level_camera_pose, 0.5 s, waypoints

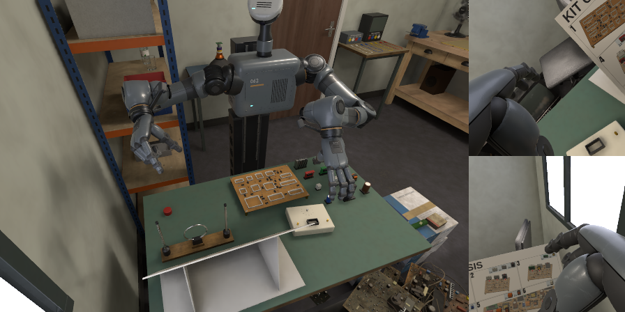R -182 428 511, 62 72 -29, -28 -14 -95, 71, tips 17 -13 122, 29 105 124, 6 44 75, -13 40 67. L 280 560 562, 0 100 0, -13 0 99, 96, tips 17 36 107, 32 -130 106, 6 -131 107, -20 -131 104. Base. Camera 797, -1 63 77, 100 1 0
R455607378562572471472486405071t500500500i500500500m500500500r500500500 L570640390500600500487500599096t500500500i500500500m500500500r500500500 B500500500

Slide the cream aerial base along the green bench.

R456630383564576486465512407071 Lt500501499
